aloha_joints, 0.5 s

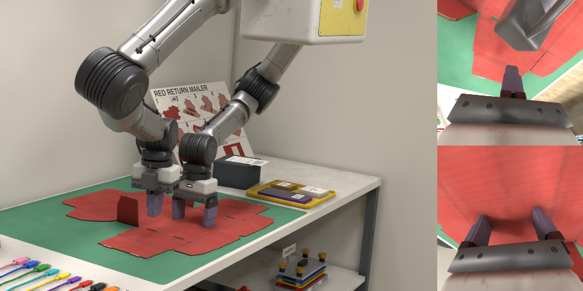R joints 34 5 -104 86 33 -74 8, 224 66 15, 0 0 -100, 100 -3 0, 80. L joints 18 54 -80 119 27 -69 -2, 218 239 75, 0 0 -100, -97 -25 0, 0. Torso joints 561. Camera -702 1506 546, 51 -84 -20, -85 -53 7
[0.310, 0.942, -1.402, 2.075, 0.478, -1.213, -0.040, 0.00, 0.586, 0.093, -1.815, 1.492, 0.568, -1.294, 0.139, 0.85, 0.561]

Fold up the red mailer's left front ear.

[0.146, 1.034, -1.478, 2.015, 0.270, -1.006, 0.054, 0.01, 0.573, 0.086, -1.821, 1.454, 0.560, -1.267, 0.133, 0.85, 0.561]
